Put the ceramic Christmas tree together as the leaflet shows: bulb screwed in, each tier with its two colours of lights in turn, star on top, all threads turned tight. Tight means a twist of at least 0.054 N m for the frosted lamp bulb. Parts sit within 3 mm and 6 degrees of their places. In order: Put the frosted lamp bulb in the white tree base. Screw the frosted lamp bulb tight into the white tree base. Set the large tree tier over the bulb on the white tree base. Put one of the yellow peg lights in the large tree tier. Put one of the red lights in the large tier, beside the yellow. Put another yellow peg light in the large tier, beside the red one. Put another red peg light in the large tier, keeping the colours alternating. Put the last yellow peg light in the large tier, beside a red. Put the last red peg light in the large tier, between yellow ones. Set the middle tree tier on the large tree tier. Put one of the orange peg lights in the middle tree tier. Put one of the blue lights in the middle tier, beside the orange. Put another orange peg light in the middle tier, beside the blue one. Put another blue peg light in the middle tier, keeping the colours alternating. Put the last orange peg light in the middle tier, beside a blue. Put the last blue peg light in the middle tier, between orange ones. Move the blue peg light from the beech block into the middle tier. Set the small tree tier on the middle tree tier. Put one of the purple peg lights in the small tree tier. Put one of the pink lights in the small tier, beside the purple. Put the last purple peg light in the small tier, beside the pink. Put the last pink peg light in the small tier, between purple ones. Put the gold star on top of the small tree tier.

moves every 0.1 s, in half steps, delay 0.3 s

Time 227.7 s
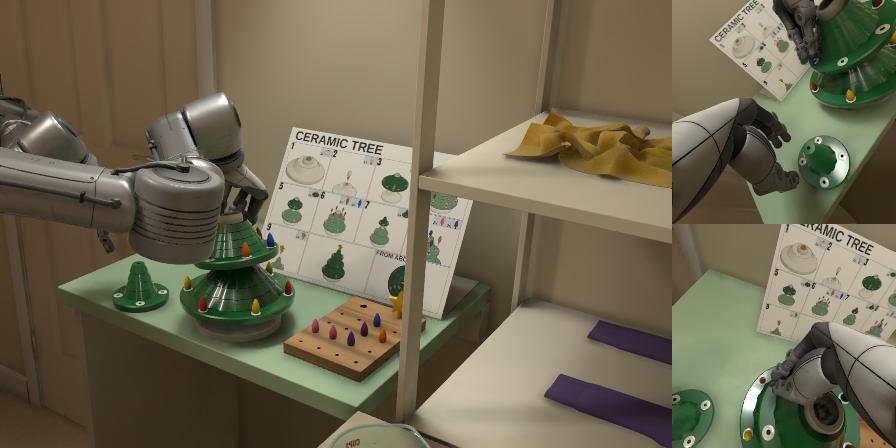C521 R454626568470595499569523568001t517540635i526554636m507560635r489546561e454578461 L407636576501600500418501443044t514479634i525419635m507419635r489456571e334597633

Rt497510497i500500499m500494498
Rt497510497i500500499
Rt499505499i500501501m500497499
Rt500501500i500501500m500500499
Rt500500499m500501499
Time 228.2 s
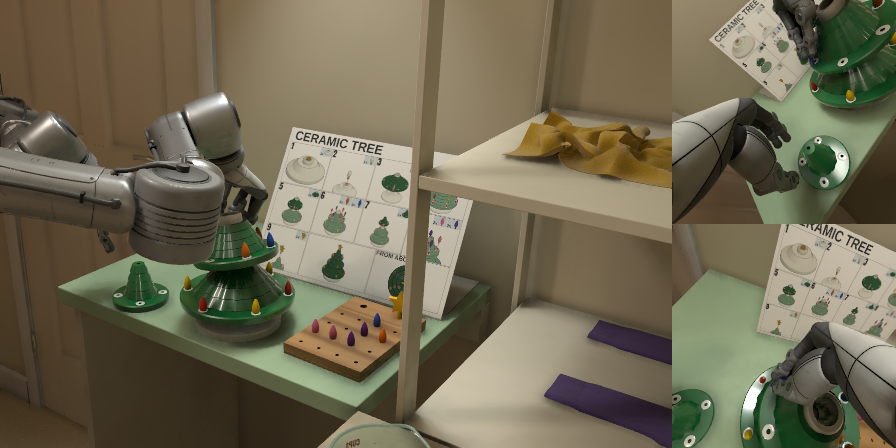C521 R454626568469595499569523568001t517540635i526555636m506560635r489546561e454578461 L407636576501600500418501443044t514479634i525419635m507419635r489456571e334597633

Rt500499499m500501499
Rt500499500i500501501
Rt500499500m500501500
Rt499496500i499505500m500504500r500500501
Rt499496499i500509500m500505500r500498505
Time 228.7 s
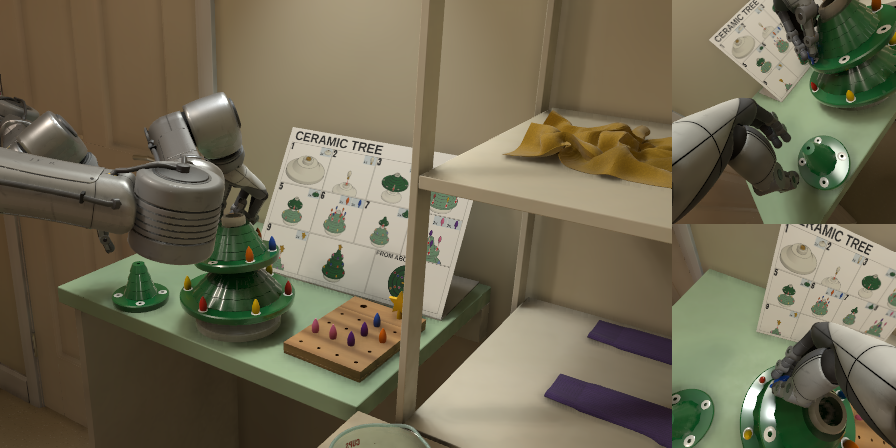C521 R454626568470595499570523568005t517539634i526556636m506563635r489546561e454578461 L407636576501600500418501443044t514479634i525419635m507419635r489456571e334597633

Ri500512499m501505500r500497507
R498498499t500499500i500505499m501505501r500498507
R498488499t500502500i500500499r500500505
R498470499t500503500i500497499r500500503
R501450498t500499500i500501500m500502500r500500502
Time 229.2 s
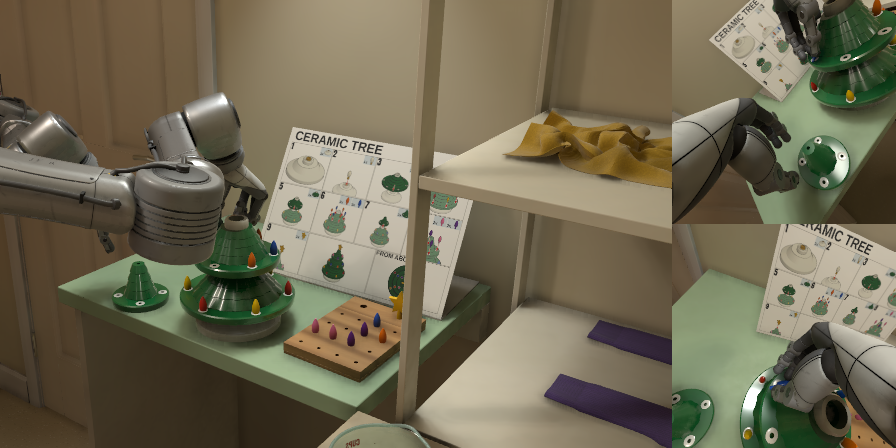C521 R454626568470595499570523568018t516533634i526567636m506567634r489543567e454578461 L407636576501600500418501443044t514479634i525419635m507419635r489456571e334597633

R505436498m500500499
R526440495500498496500m500498500
R556456488498496488500
R578482484498496484500
R587506483498496484500
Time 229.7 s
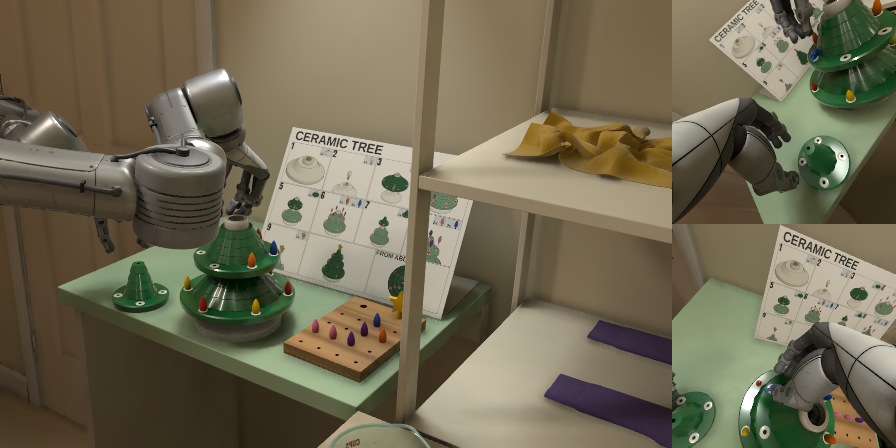C521 R456615568470595499570522568020t516533634i526568635m507570635r489543571e455573461 L407636576501600500418501443044t514479634i525419635m507419635r489456571e334597633

R590522480498496484500
R590528476499498482500
R586532470499498482500e498510484
R581536466499496480500e497512480
R575542459499496480500
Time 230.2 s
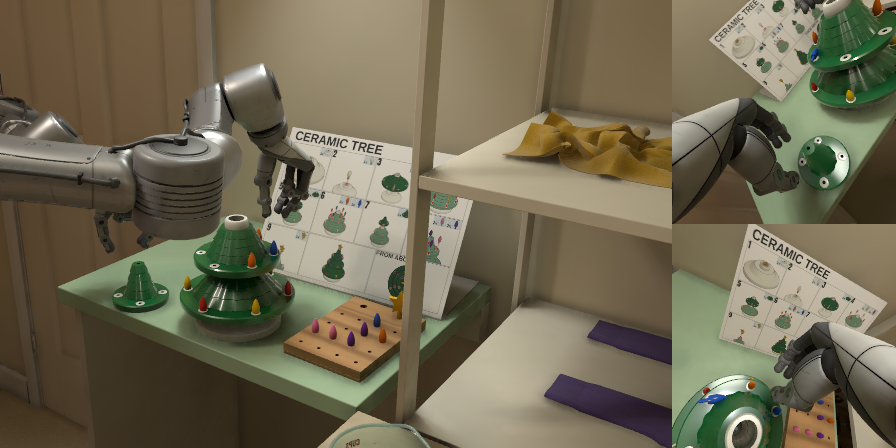C521 R479615563484599496569515571019t516533634i526568635m507568635r489543571e456569459 L407636576501600500418501443044t514479634i525419635m507419635r489456571e334597633

R572546451499496482500
R566546445499496482500
R557552439499496480500
R553554437501496481500
R552552437500498483500
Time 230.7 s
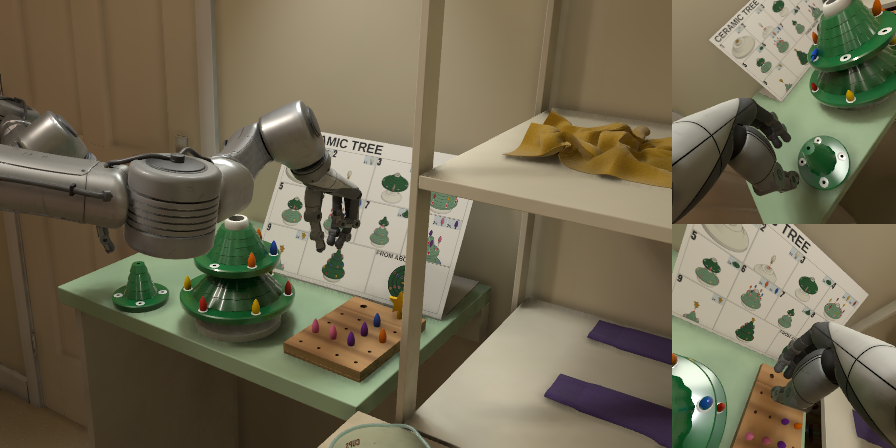C521 R502626552500600494568505573019t516533634i526568635m507568635r489543571e455573453 L407636576501600500418501443044t514479634i525419635m507419635r489456571e334597633

R552552437498498484500e490522470
R549550438498496484500
R537542450499496487500
R522534468499498491500
R510520487500500494500
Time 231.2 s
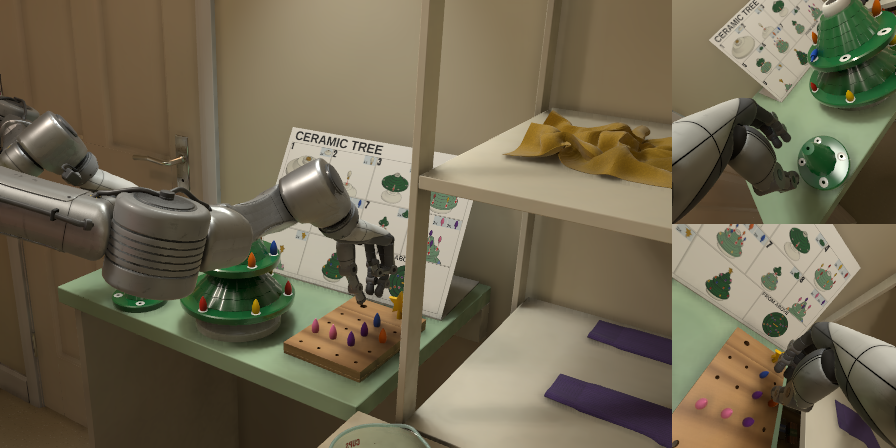C521 R518640535516598493566495575019t516533634i526568635m507568635r489543571e453580442 L407636576501600500418501443044t514479634i525419635m507419635r489456571e334597633

R502506496
hold
hold
hold
R495512502
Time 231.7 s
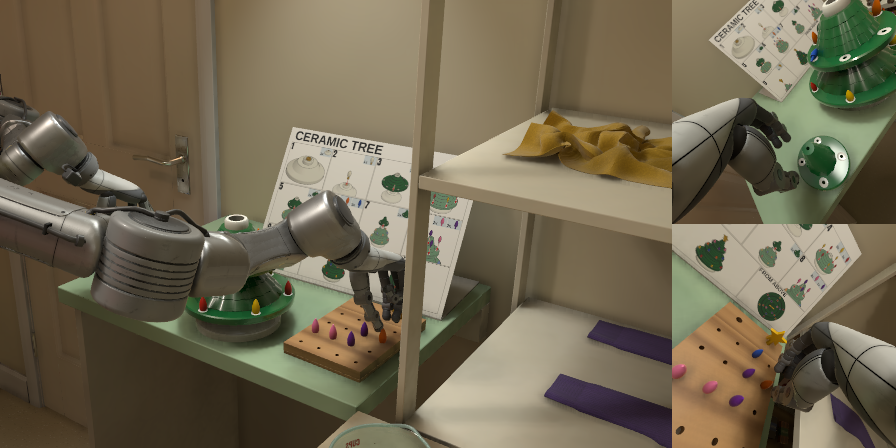C521 R523647529522597493564491576019t516533634i526568635m507568635r489543571e451584438 L407636576501600500418501443044t514479634i525419635m507419636r489456571e334597633

R494524504
R495530502
R497526503
R496516500
hold
hold
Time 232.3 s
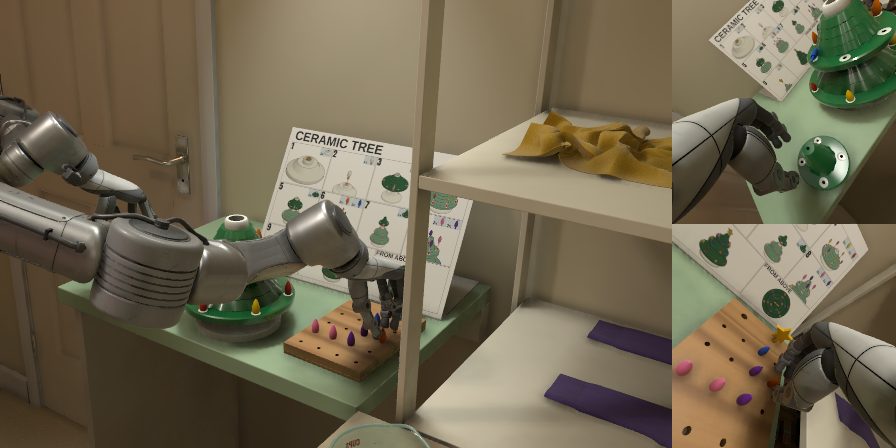C521 R523652529522597493564491576019t516533634i526568635m507568635r489543571e450587439 L407636576501600500418501443044t514479634i525419635m507419635r489456571e334597633

Rt500501500i500498500m500498500
Rt501504500i500495500m500495500
Ri500495500m500495500
Rt501504500i500494500m500495500
Rt501504500i500494500m500495500
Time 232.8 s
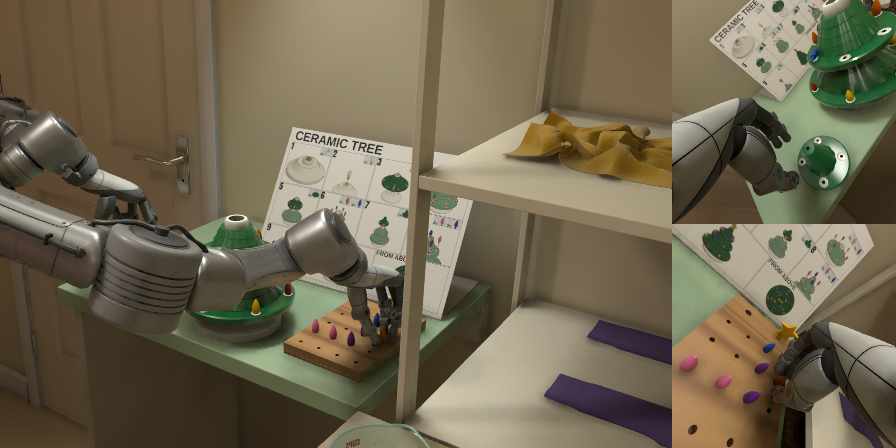C521 R523654529522597493564491576018t516533634i526567636m507567635r489543571e450588439 L407636576501600500418501443044t514479634i525419635m507419635r489456571e334597633

Ri500494500m500495500
Rt500499500i500494499m500494499
Rt500503499i499498499m500498499
Rt501509497i499498498m500498498r500500498
Rt501512497i499498499m499498498r500500497
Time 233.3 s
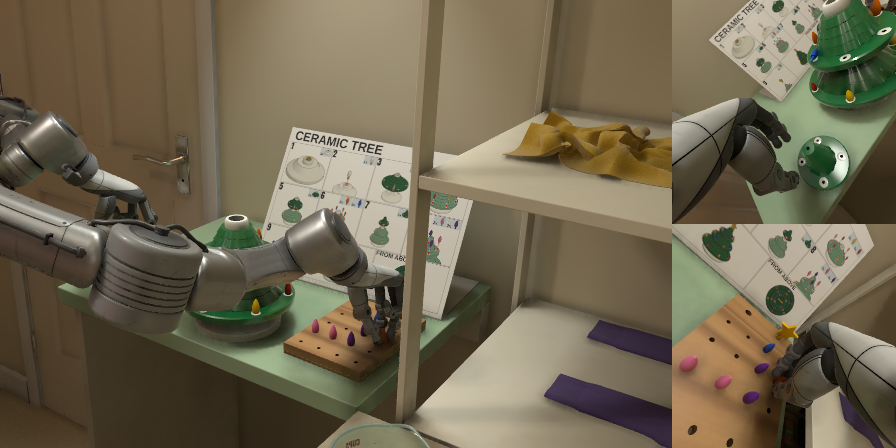C521 R523654530522597493564491576006t516537634i526559636m507560636r489543571e450588439 L407636576501600500418501443044t514479634i525419635m507419635r489456571e334597633

Rt501510497i499496499m499496498r500500497
Rt501508498r500500497
Rt500507498i498495498m500495498r500500497
Rt500507498r500500497
hold
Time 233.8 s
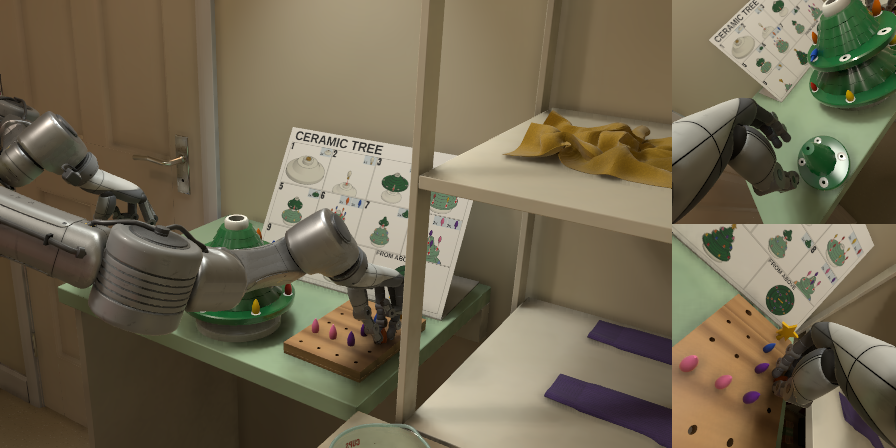C521 R523654529522597493564491576003t517540634i526558636m506560635r489543568e450589439 L407636576501600500418501443044t514479634i525419635m507419635r489456571e334597633

R497496501t500505499i500497499m500497499r500501497
R497490501t500505499
R498482499t500505498
R498470499t500506498i499497499r500501499
R496458500t500506498m500496498
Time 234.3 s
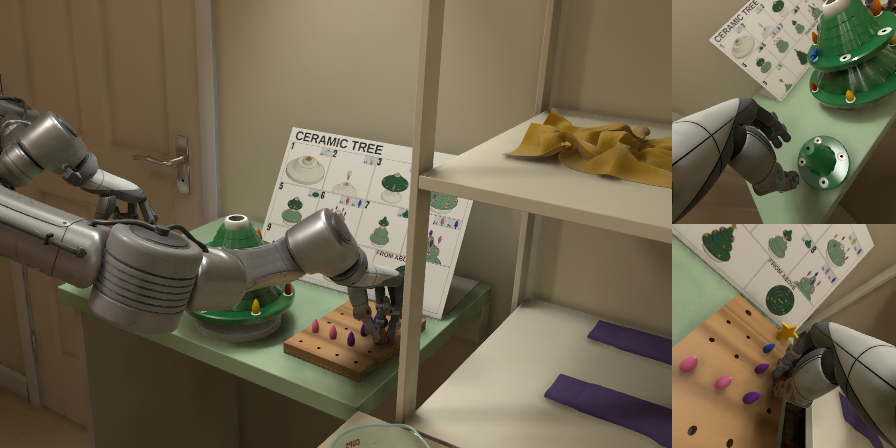C521 R523654530522597493564491576004t517539634i526558635m506560636r489544563e450589440 L407636576501600500418501443044t514479634i525419635m507419635r489456571e334597633

R487444499t500506498
R476434501500496500500t500506498e509456489
R451432498499486502500t500506498e505448472
R425434498499474502500t500507498i499496499m500496498r500501499
R413436497500470500500t500508498
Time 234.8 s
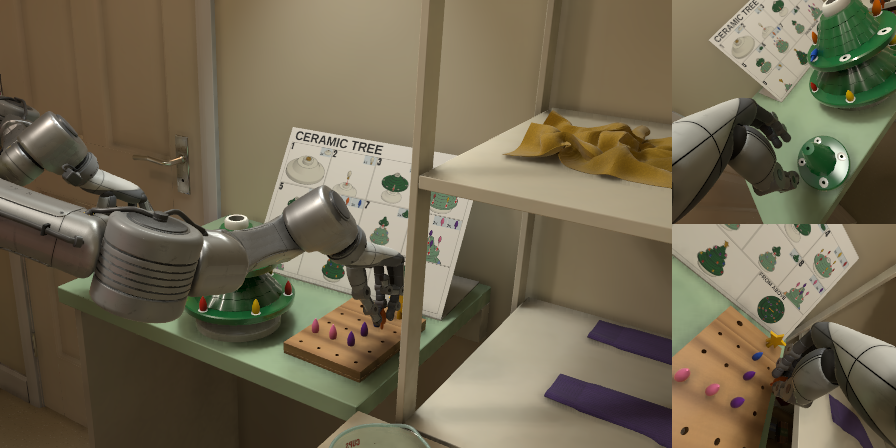C521 R521644529522597493564491576004t517539634i526558635m507560635r489545562e451584437 L408636576501600500418501443044t514479634i525419635m507419635r489456571e334597633

R408440497499470502500t500508498m500495498
R406444498499470502500t500508498
R406446503499468502500t500508498r499500499
R406446509500468504500t500508497
R404448517500468504500t500508497
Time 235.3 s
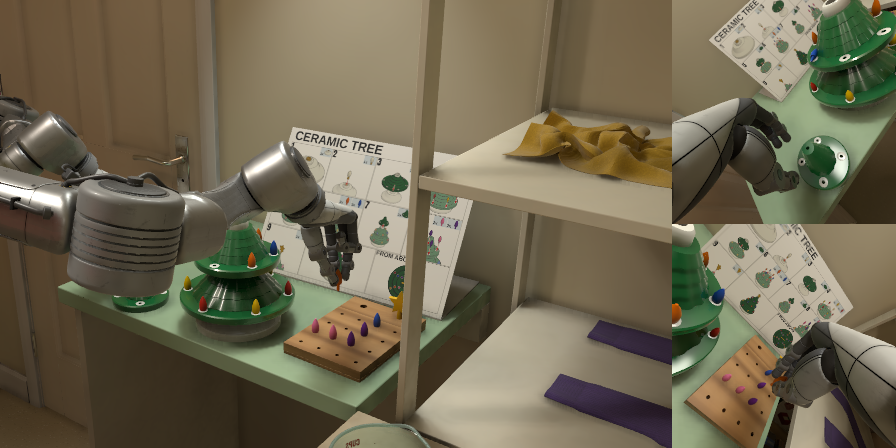C521 R501627529524597498544491589004t517539634i526558636m507560635r489546561e450571425 L407636576501600500418501443044t514479634i525419635m507419635r489456571e334597633

R404454528499468502500t500508497
R406456535499468502500t499508498
R409462543499468502500t499508498
R410466552499468502500t499508498e515482538 Le501500498
R412472557499468502500t499508497
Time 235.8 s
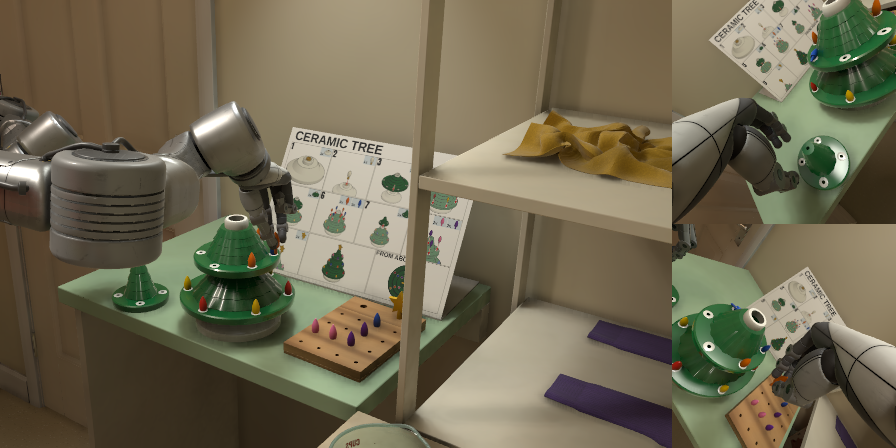C521 R476613534523597505516491598003t517539634i526558636m507560636r488546560e448561419 L407636576501600500418501443044t514479634i525419635m507419635r489456571e334597633

R416482559501468503500t499508497
R427504552501470503500t499508497
R440524541500476500500t499508498
R459546527500486500500t499508498
R474560515t499508498
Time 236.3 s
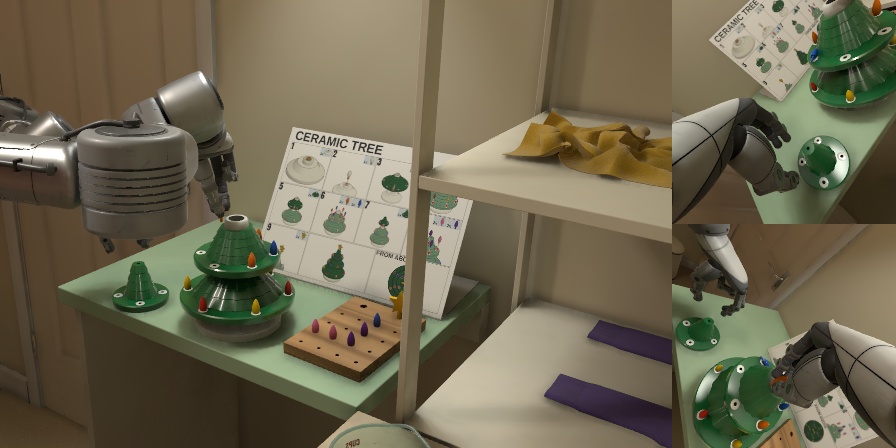C521 R453607548520597511486491599003t517539634i526558636m507560636r488546560e452557429 L407636576501600500418501443044t514479634i525419635m507419635r489456571e334597633

R486554507t499508497
R493540501t499508497
R496522500t499508497
Rt499508498
Rt499508498
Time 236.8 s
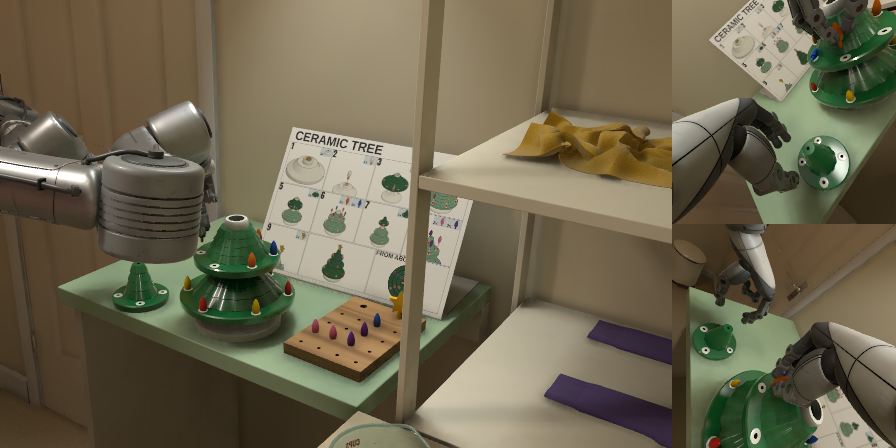C521 R445620554518598512478492597003t517539634i526558636m507560636r488546560e453567436 L407636576501600500418501443044t514479634i525419635m507419635r489456571e334597633

Rt499508498
Rt499508497
R497498497502500501500t499508497
R496498494t499508497
R496502494502500501500t499508498
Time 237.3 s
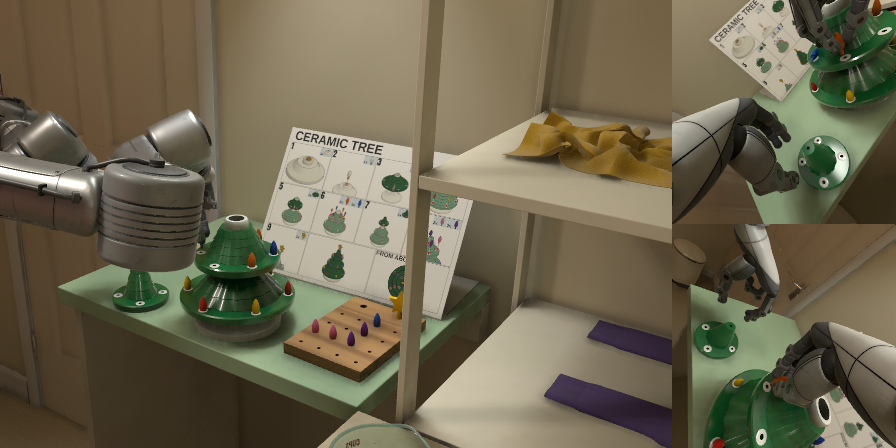C521 R445622554518597513478492597004t517539634i526558636m507560636r488546560e453569436 L407636576501600500418501443044t514479634i525419635m507419635r489456571e334597633

R496506498t499508498
R496508500t499508498
R496508500t499508498
R498506499t499508497
R498506499t499508497
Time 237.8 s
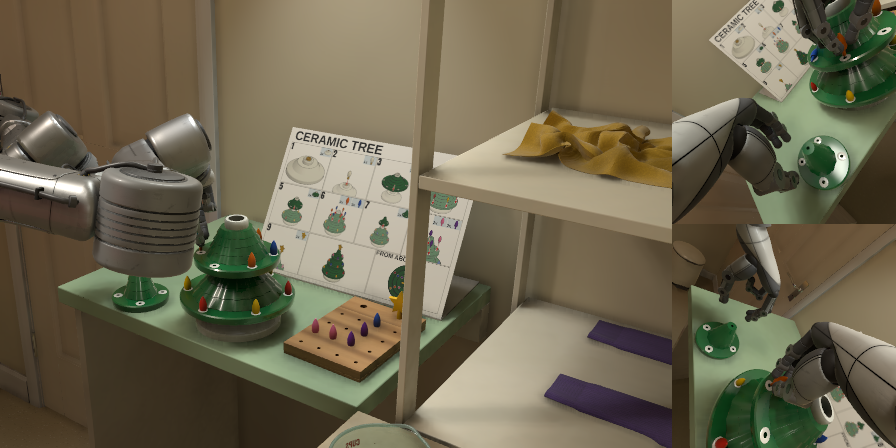C521 R445623553518597514478490597004t517539634i526558636m507560636r488546560e453570435 L407636576501600500418501443044t514479634i525419635m507419635r489456571e334597633

R498508499t499508497
R498506499t499508498
R496502498t499508498
R496500500t499508498
Rt499508497
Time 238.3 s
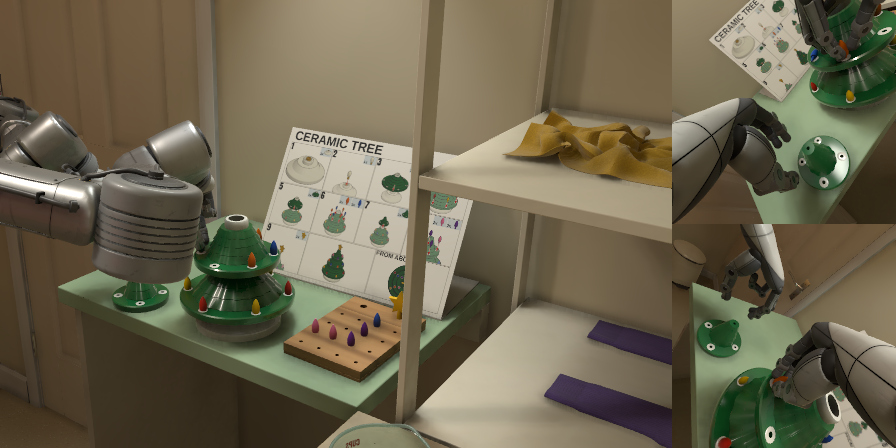C521 R445625553518597514478490597004t517539634i526558636m507560636r488546560e453572435 L407636576501600500418501443044t514479634i525419635m507419635r489456571e334597633

Rt499508497
R498498499t499506498i499497499m500496498
Rt500502500i500499500m500499500
Rt500500501i500501500m500501500
Rt500499500
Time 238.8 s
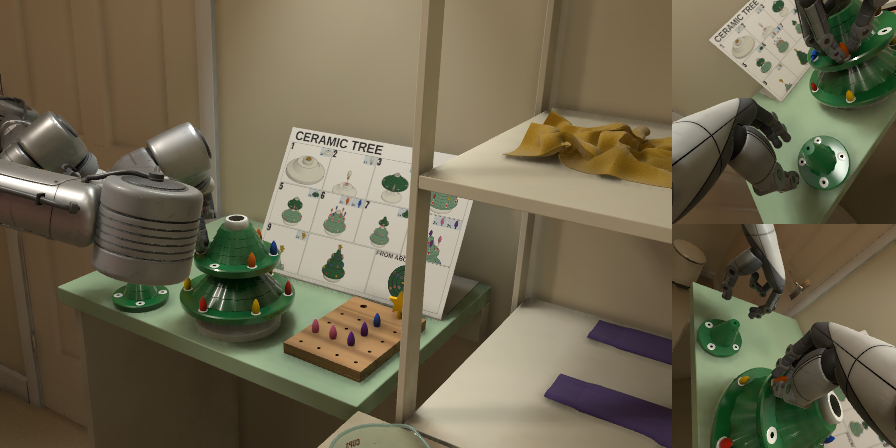C521 R445626553518597514478490597004t517539634i526558636m507560636r488546560e452573435 L407636576501600500418501443044t514479634i525419635m507419635r489456571e334597633

Ri500501500m500501500
Rt500499500i500501500m500501500
Rt500497500i500503500m500503500
Ri500503500m500503500
Ri500503500m500503500r500499502
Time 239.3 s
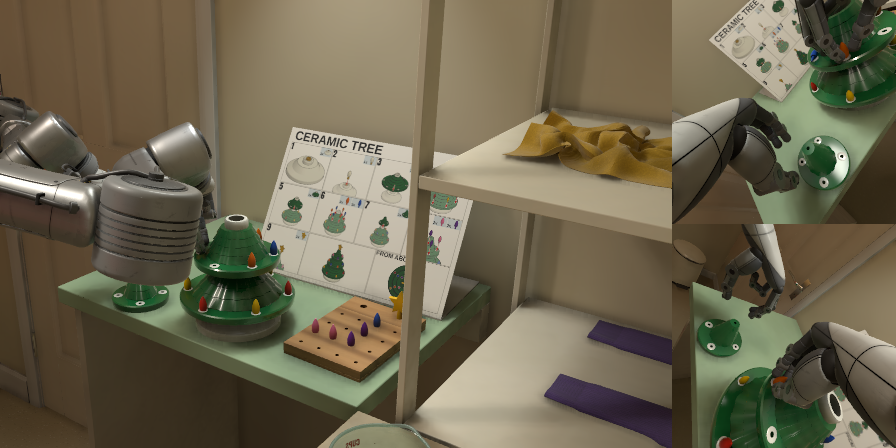C521 R445626553518597514478490597007t516537634i526559636m507561636r488546560e452573435 L407636576501600500418501443044t514479634i525419635m507419635r489456571e334597633

Rt500501500i500504500r500499506
R498494499r501497507
R498478499r501498507
R498460499t500499500i499501500m500501500r500499505
R501442498t500497500i499503500m500503500r500500503
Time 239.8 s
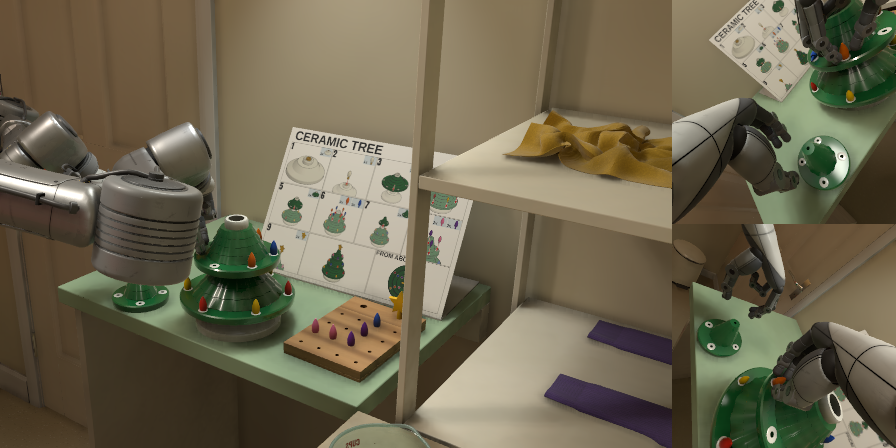C521 R445626553518597514478490597013t516535634i526564636m507565636r489545564e452572435 L407636576501600500418501443044t514479634i525419635m507419635r489456571e334597633

R510434497r500500502e505444504
R536438495499502502500
R566450492499506502500
R585470487500508500500
R597488485498508499500
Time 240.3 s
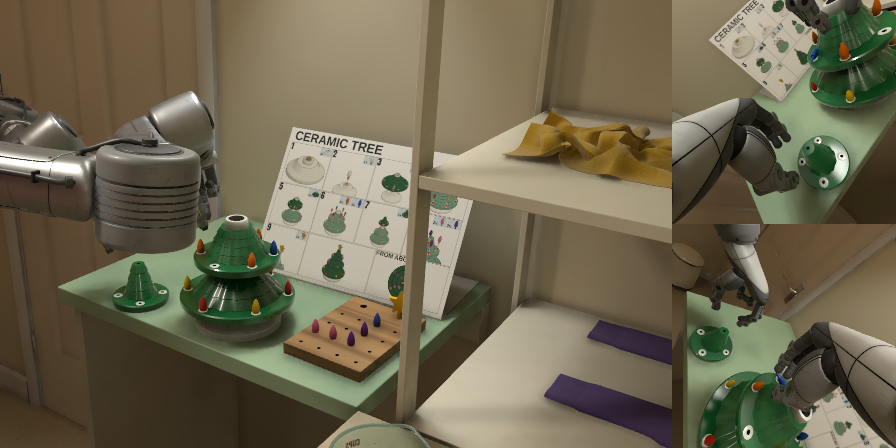C521 R447613553518597514478490597019t516533634i525568636m507568636r489543571e453564434 L407636576501600500418501443044t514479634i525419635m507419635r489456571e334597633

R598502486498508499500
R596512487501508498500
R594522486501508498500
R592534486499508497500
R587546488499508497500
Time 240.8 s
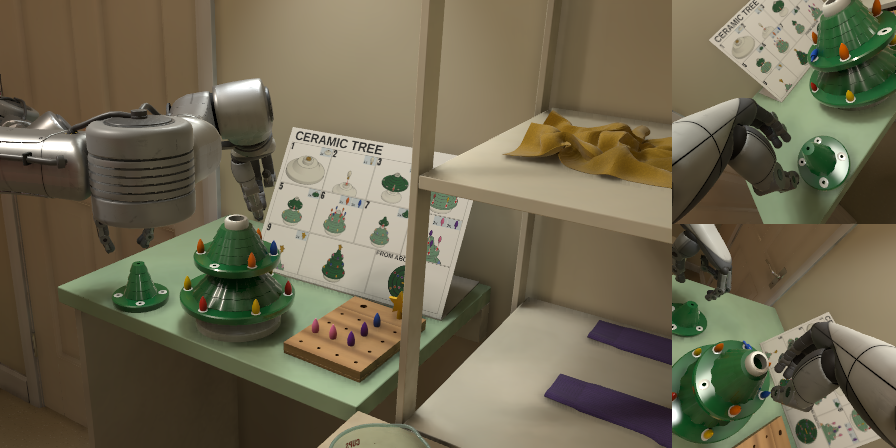C521 R473608549518598512485491598019t516533634i525568636m507568636r489543571e453556432 L407636576501600500418501443044t514479634i525419635m507419635r489456571e334597633

R580554489499508497500
R575562490499510497500e505532530
R574566489499508497500e504534534
R571566490499508497500
R571568490499508497500
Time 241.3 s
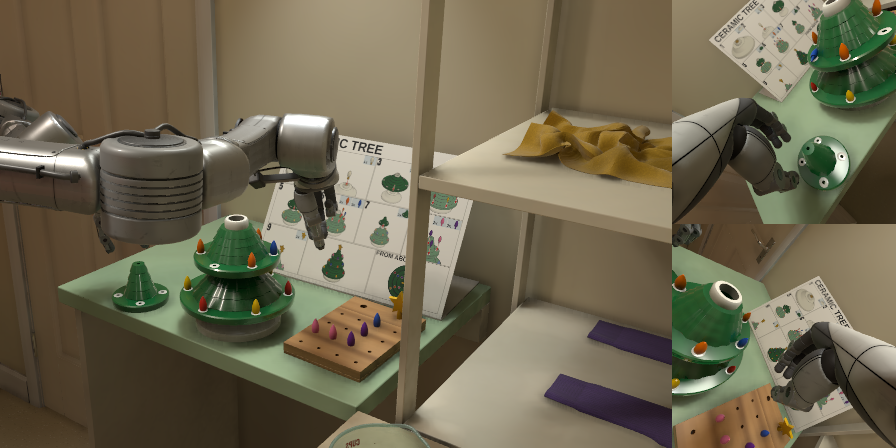C521 R498621546519598510492491599019t516533634i525568636m507568636r489543571e454562437 L407636576501600500418501443044t514479634i525419635m507419635r489456571e334597633

R568568491499508497500
R557566493499508497500
R534554496
R512538498
R498520499
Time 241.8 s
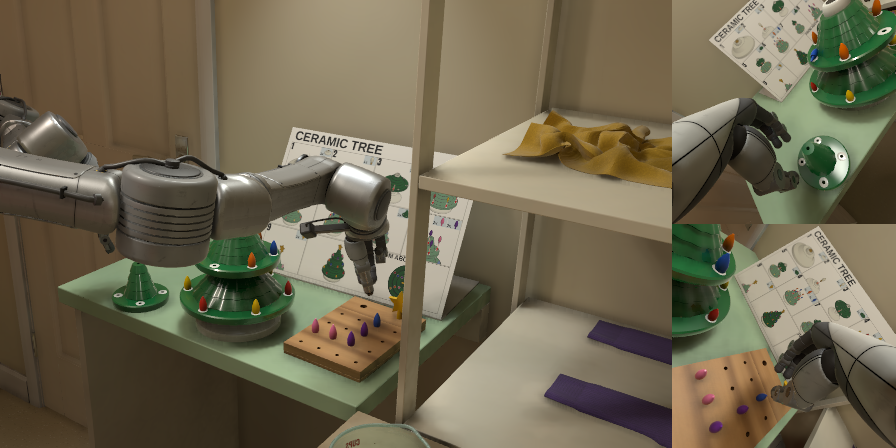C521 R518640543519598508499492600019t516533634i525568636m507568636r489543571e455572447 L407636576501600500418501443044t514479634i525419635m507419635r489456571e334597633

hold
hold
hold
hold
hold
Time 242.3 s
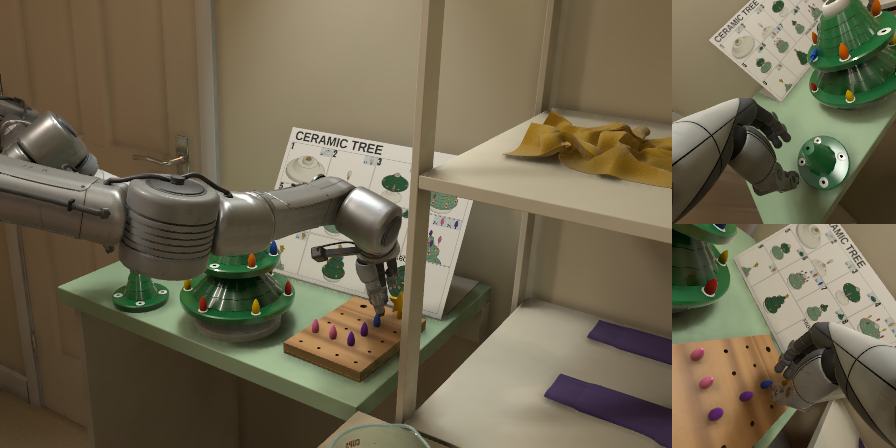C521 R522647542520598508500492600019t516533634i525568636m507568636r489543571e454578452 L407636576501600500418501443044t514479634i525419635m507419635r489456571e334597633

hold
R496496500
hold
R496496500
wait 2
R493512501
R493526501503502499500
R493532501
R496530500
R496516500
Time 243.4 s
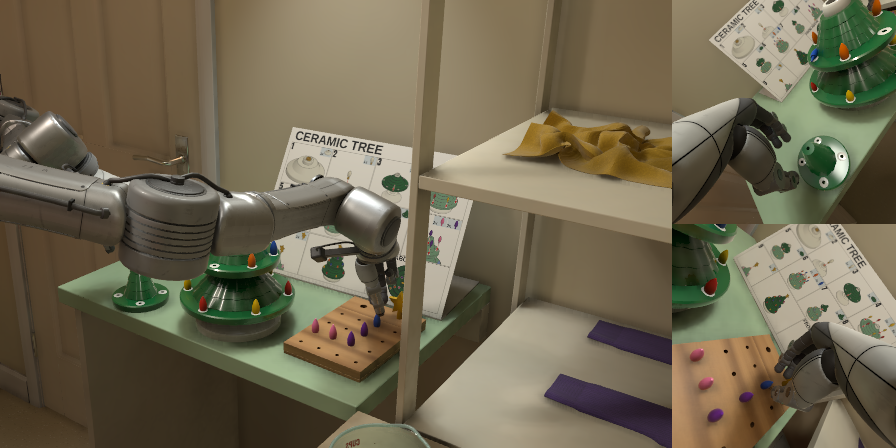C521 R521648543521598508500492600019t516533634i525568636m507568636r489543571e454579452 L407636576501600500418501443044t514479634i525419635m507419635r489456571e334597633

hold
hold
R496498498t500502500i500497499m500497499
Rt501505500i500494499m500494499
Rt501505500i500494500
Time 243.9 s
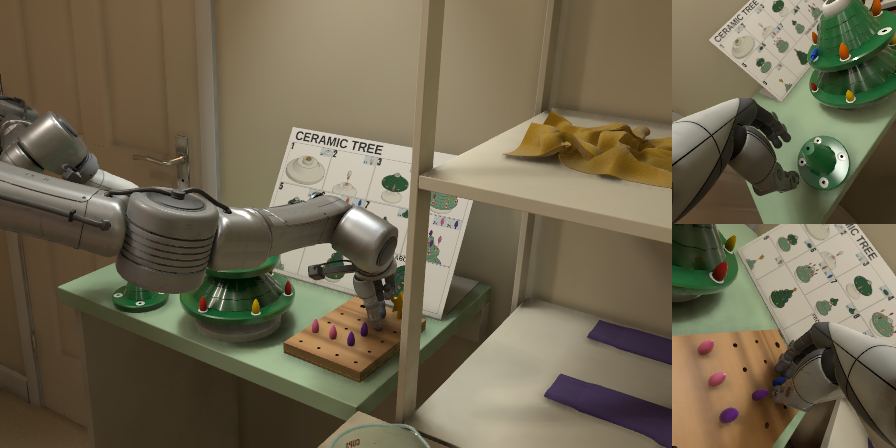C521 R521654543521597509501491600019t516533634i525568636m507568636r489543571e453583453 L407636576501600500418501443044t514479634i525419635m507419635r489456571e334597633

Rt501505500m500495500
Rt501504500i500496500m500495500
Rt501504500i500494500m500495500
Rt500500499i500494500m499500500
Rt500505499i500499499m499499499
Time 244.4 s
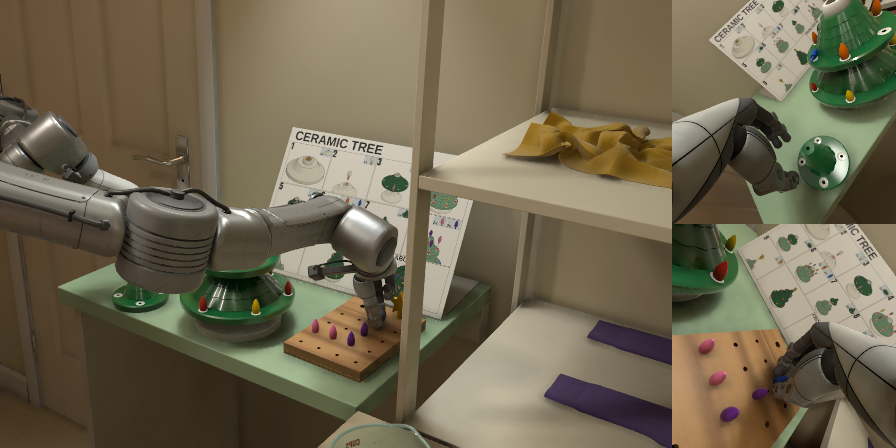C521 R521654543521597509501491600008t516538634i525562636m507561635r489543571e453583453 L407636576501600500418501443044t514479634i525419635m507419635r489456571e334597633

Rt501510497i499498498m499497498r500501498
Rt501509498i499500499r500500497
Rt501507498i499498499m500497499r500500497
Rt500506498i499497499r500500497
Rt500506498r500500497
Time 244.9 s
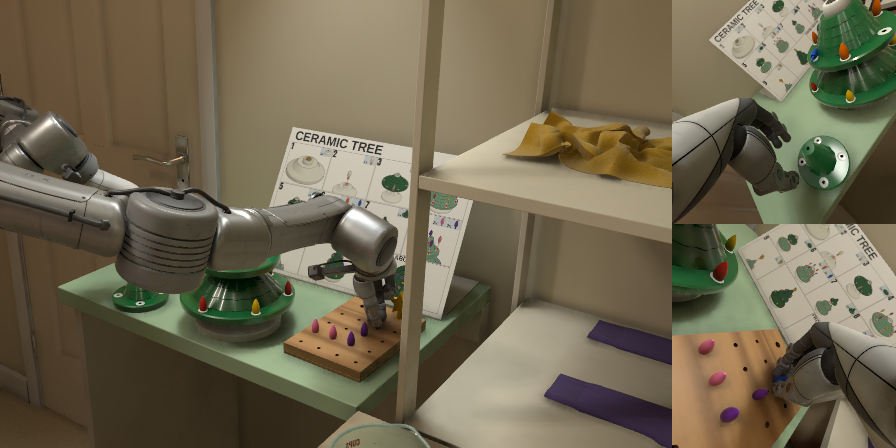C521 R521654543521597509501491600005t517539634i526560636m506560635r489544570e453583453 L407636576501600500418501443044t514479634i525419635m507419635r489456571e334597633

Rt500506498r500500497
hold
R496496500t500506499r500501498
R496490500t500506499r500501498
R497482501t500506499
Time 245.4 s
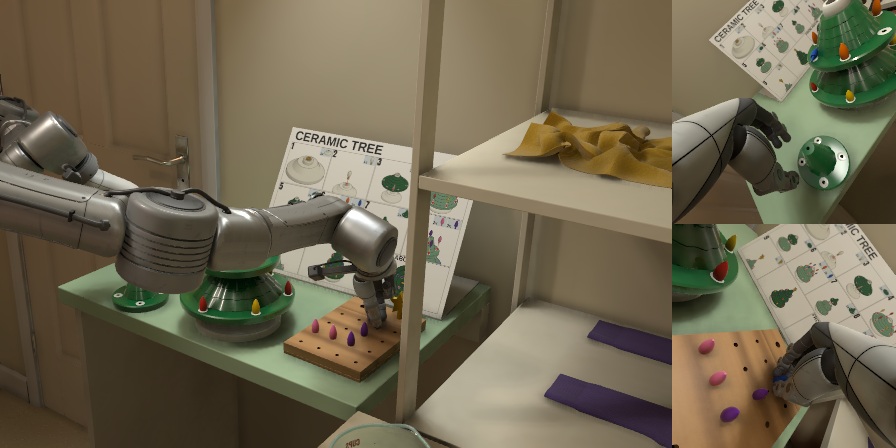C521 R521654543521597509501491600005t517539634i525560636m506560635r489544565e453583453 L407636576501600500418501443044t514479634i525419635m507419635r489456571e334597633

R497470501t500506498r500501499
R494460500500498500500t500506498
R480456492500490500500t500506498
R466456484500480500500t499506498
R451458476500470500500t499506498i499496498
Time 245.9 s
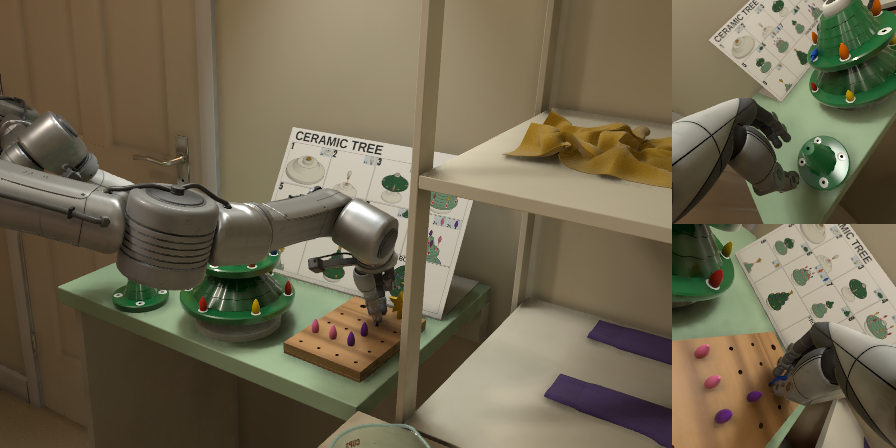C521 R521650543521597509501491600005t517539635i525561636m506560635r489545563e453581452 L407636576501600500418501443044t514479634i525419635m507419635r489456571e334597633

R442458472500464500500t499507497m500496498r500501499
R440458473500462500500t499508497i499495498
R440460473499462502500t499509497r500501498
R439460475499462502500t499509498
R439460475499462502500t499508498
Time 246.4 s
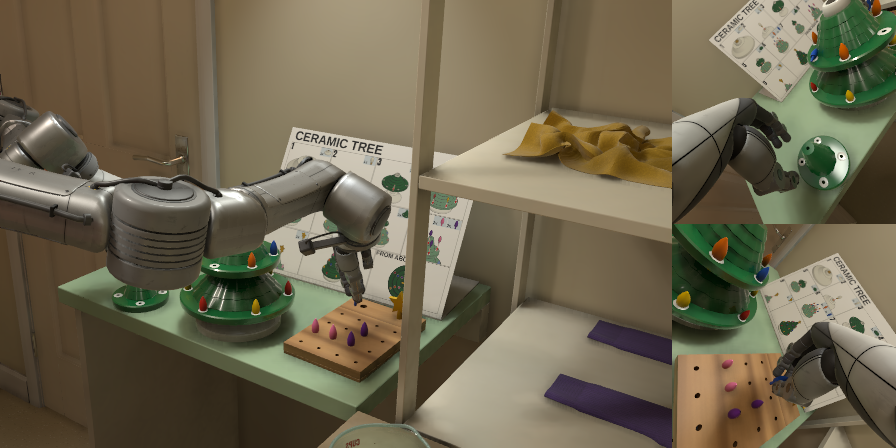C521 R510639538520597514477491597004t517539634i525560635m506559635r489546562e453576442 L407636576501600500418501443044t514479634i525419635m507419636r489456571e334597633

R437462479498462504500t499508497
R435466485498462504500t499508497e503486497
R434468493499462502500t499508497
R434470499499462502500t499508498
R434470503499462502500t499508498
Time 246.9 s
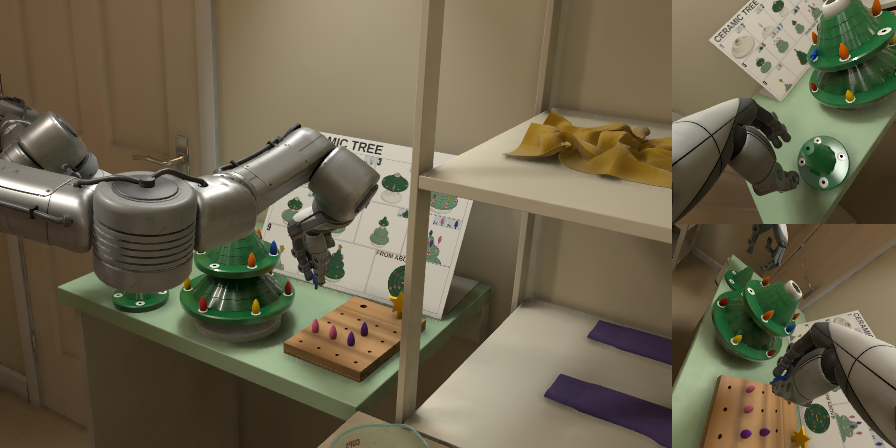C521 R494628531514597519445491583004t517540634i525560635m506559635r489547561e452572433 L407636576501600500418501443044t514479634i525419635m507419635r489456571e334597633

R432476509499462502500t499508498
R430480517499462502500t499509497
R429480521499462502500t499509497
R427482525499462502500t498508497e509498541
R429484525499462502500t498508497e509498542
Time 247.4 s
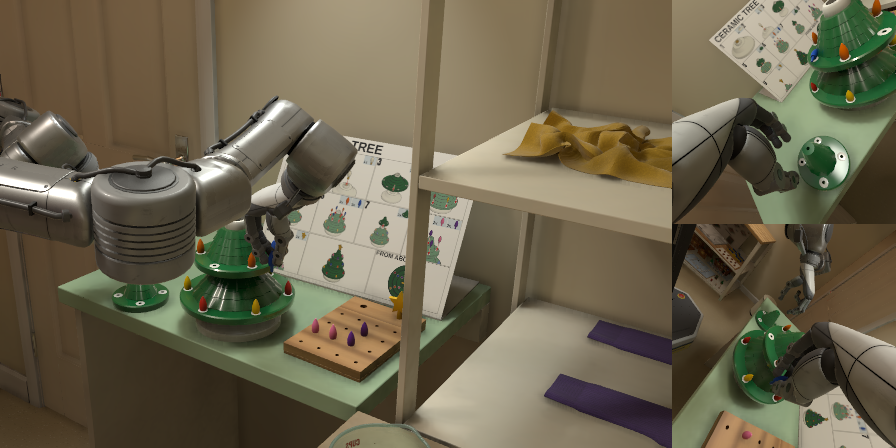C521 R476622532506597522419492559004t517539634i525560635m506559635r489547560e452570433 L407636576501600500418501443044t514479634i525419635m507419635r489456571e334598633

R434486525499462502500t498508497e508504549
R439494523499466502500t498507498i499496499e506508543
R459510516500480500500t498506499m500497499
R480524507500492500500t498505499i500497499r500500501
R491518501t498506498m500498499r500499501
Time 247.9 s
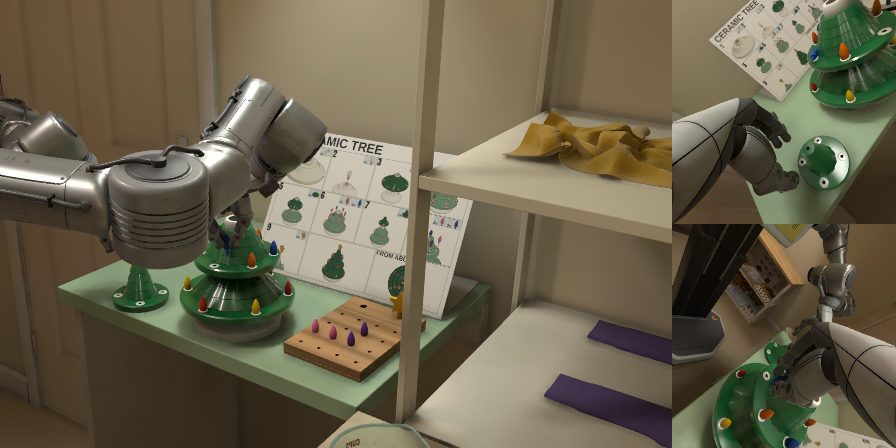C521 R457618539497597523404491527004t517539634i525560635m506559635r489547560e454569441 L407636576501600500418501443044t514479634i525419635m507419635r489456571e334597633

Rt498506498
Rt498506498r500499501
Rt498506498i499497499
Rt498506498m500497499
R498502499t498506498
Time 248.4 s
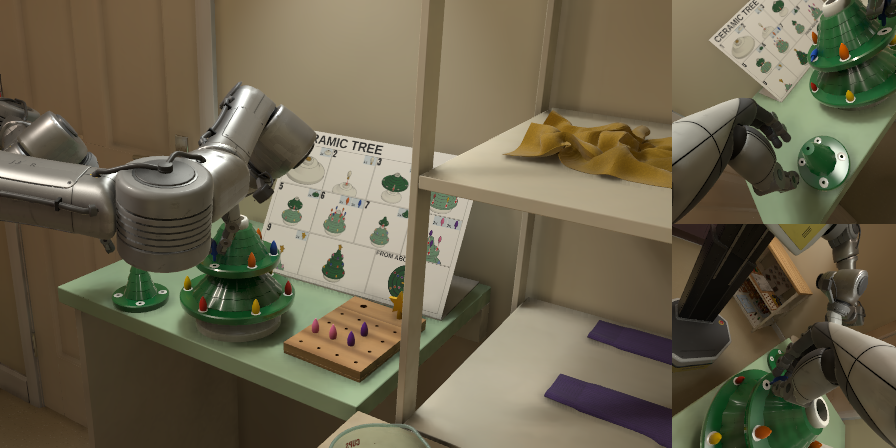C521 R454621540496597523403491521005t517539634i526560635m507560635r489546562e455572445 L407636576501600500418501443044t514479634i525419635m507419635r489456571e334598633

R497504497t497506498
R497506497t497506499
R498506499t497506499
R497506501t497506498
R496506498t497506498
R496508498t497506498
